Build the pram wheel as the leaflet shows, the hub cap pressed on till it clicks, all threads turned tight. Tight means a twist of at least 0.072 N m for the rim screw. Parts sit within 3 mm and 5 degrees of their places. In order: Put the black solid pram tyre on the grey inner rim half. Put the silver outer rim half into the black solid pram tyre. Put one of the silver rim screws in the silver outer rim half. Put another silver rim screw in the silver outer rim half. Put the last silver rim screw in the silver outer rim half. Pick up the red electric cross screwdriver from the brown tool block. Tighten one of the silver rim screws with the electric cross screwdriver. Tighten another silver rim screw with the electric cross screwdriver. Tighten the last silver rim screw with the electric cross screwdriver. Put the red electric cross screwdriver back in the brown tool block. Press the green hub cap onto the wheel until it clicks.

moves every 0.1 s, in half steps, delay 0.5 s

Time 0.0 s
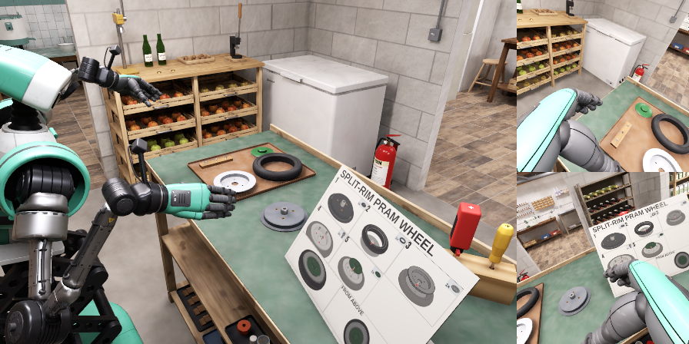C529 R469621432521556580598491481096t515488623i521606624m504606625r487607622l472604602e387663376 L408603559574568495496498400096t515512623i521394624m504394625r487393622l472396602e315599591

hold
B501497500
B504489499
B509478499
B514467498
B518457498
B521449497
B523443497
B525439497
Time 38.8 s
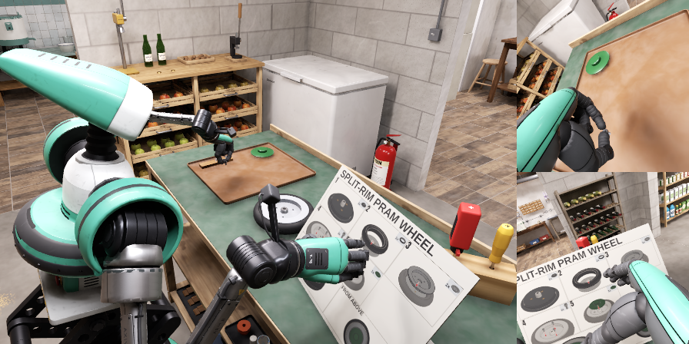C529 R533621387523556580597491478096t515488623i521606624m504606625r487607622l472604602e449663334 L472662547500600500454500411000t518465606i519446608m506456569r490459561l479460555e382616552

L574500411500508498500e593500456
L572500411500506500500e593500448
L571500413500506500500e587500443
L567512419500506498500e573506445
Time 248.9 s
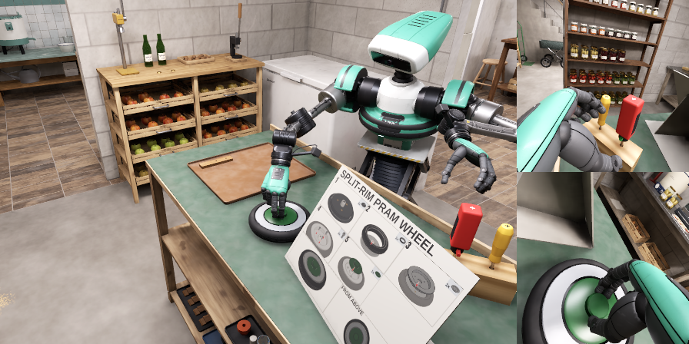C529 R518666481501600500472500404033t515521624i524568626m506569625r490543556l478541551e541635586 L631625453452564440441526576068t515495625i521412626m504412625r487411622l473413610e722618507

Rt500493500i500510499m500508500r500498503l500500502
Rt500494500m500508500r500499503l500499503
R500502500t500497500r500498506l501498506
Rr500499504l500499503
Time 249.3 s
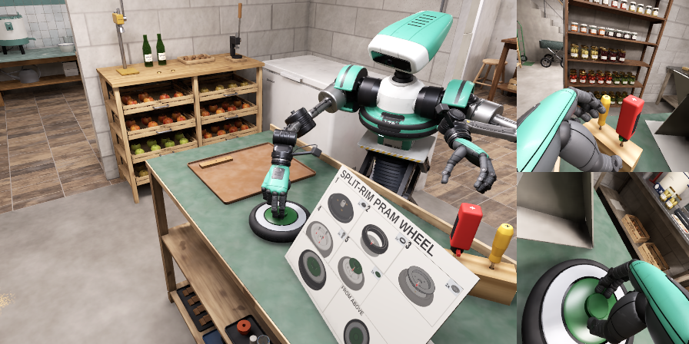C529 R518666481501600499472500404037t515519624i524571626m506571625r490543556l478541551e541635586 L631625453452564440441526576068t515495625i521412626m504412625r487411622l473413610e722618507

Rm500501500l500500502
Rr500500502l500500502
Ri500499500r500500502
Rr500500502
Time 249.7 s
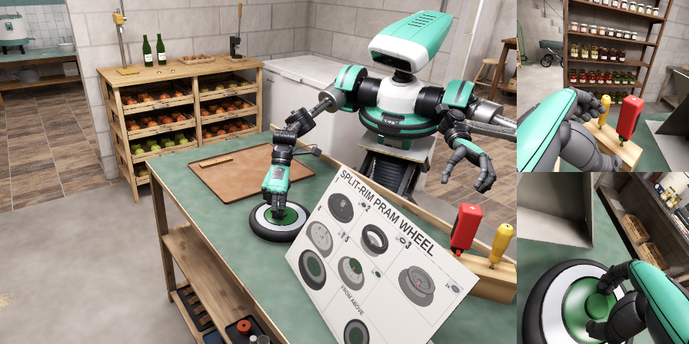C529 R518666481501600500472500404051t515513624i524580625m506579625r490542559l478541553e541635586 L631625453452564440441526576068t515495625i521412626m504412625r487411622l473413610e722618507

R500484502r500500502l501500502
R500454502e492474496
R502428508494500502500r500499501
R504420520484502504500
R509426532474502508500
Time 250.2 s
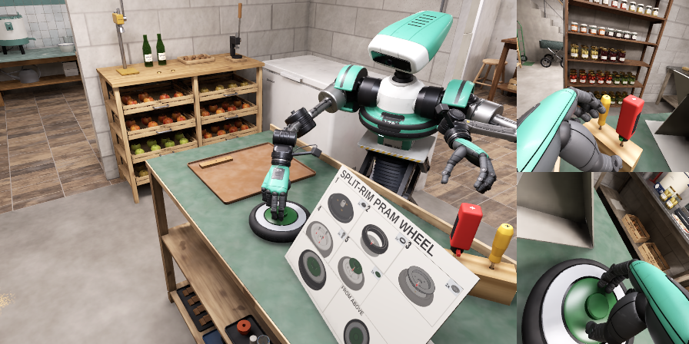C529 R518666481501600500472500404052t515513624i524580625m506580625r490541564l478540558e541635586 L631625453452564440441526576068t515495625i521412626m504412625r487411622l473413610e722618507

R509428540466500511500
R511436542466500513500
R511442538468500511500
R510458526478500506500
